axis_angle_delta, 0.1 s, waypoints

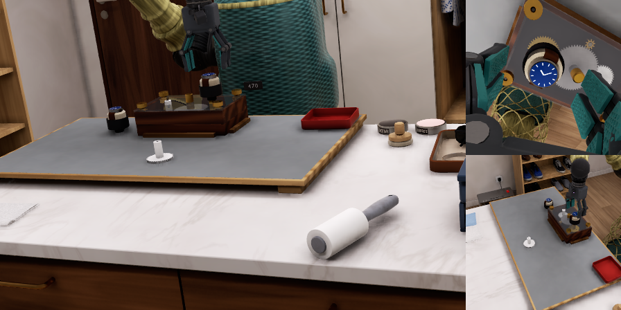R 702 22 195, 1 0 -100, 0 -100 0, 82. Camera 2530 615 540, -91 -28 -29, -25 96 -13

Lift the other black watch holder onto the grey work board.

position: 0.0 0.0 -1.5; rotation: 0.23 0.97 -0.08 0.5
